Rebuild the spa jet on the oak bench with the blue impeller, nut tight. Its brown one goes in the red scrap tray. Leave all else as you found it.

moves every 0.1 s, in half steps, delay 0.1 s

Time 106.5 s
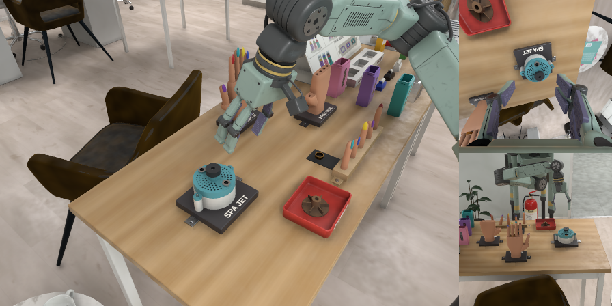C539 R503591379469594511426483434075e593559422

done
